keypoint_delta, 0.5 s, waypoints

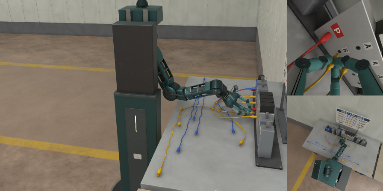R 548 812 1579, 81 53 -25, 0 -43 -90, 7, tips 0 -15 151, 5 3 148, -13 7 152. Base. Camera 874, -1 40 91, 100 4 0

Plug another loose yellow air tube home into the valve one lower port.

R514500496499498494499503506t499510495i500499500m511489492
